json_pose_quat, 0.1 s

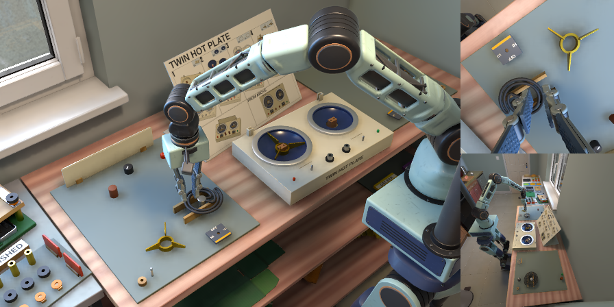R 446 398 113, 5 -3 -100, 31 95 -1, 19. Base. Camera -357 913 1085, 58 -47 -67, -64 -77 -1
{"arm": {"position": [0.446, 0.398, 0.113], "rotation": [0.028, 0.154, 0.988, -0.009], "gripper": 0.019}, "base": [0.000, 0.000, 0.000]}

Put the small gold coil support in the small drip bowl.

{"arm": {"position": [0.447, 0.441, 0.113], "rotation": [0.011, 0.228, 0.974, -0.004]}}
